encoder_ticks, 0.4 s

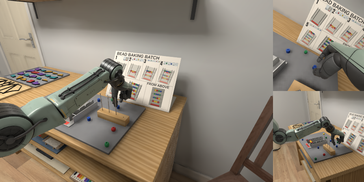R joints 21 19 87 16 -71 -9, 686 -144 815, 3 18 -98, 99 -17 0, 16, tips 20 32 149, 21 81 150, 8 53 89, -13 48 80. Torso joints 636. Base. Camera 90 -430 1208, 85 27 -45, 30 -95 1
2288,2269,3032,2230,1239,1951,16,20,32,149,21,81,150,8,53,89,-13,48,80,636,0,0,2048

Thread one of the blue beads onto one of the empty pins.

2286,2259,3016,2230,1268,1945,13,20,35,149,21,78,150,8,53,89,-13,48,80,636,0,0,2048
